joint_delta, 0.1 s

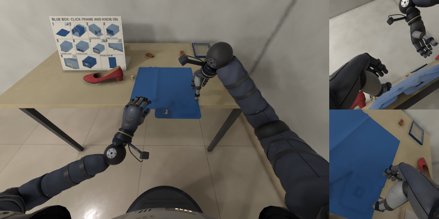R joints 56 26 -38 106 40 -110 49, 556 -141 76, -16 6 -99, 98 -6 -16, 75, tips 15 2 125, 21 92 126, 4 92 125, -12 93 122, -28 94 107. L joints 13 45 -55 129 -71 -42 99, 480 75 60, 86 -36 -36, -34 14 -93, 23, tips 15 -28 125, 21 -66 126, 4 -66 125, -12 -67 122, -27 -69 109. Torso joints 512. Base. Head 0 50. Camera 127 0 459, 64 0 -77, 0 -100 0

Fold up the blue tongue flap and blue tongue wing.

R495500498501497504501501t500500500i500500500m500500500r500500500l500500500 L505482501462476514527501t500500500i500499499m500500500r500500500l500500500 B500500500 E501500
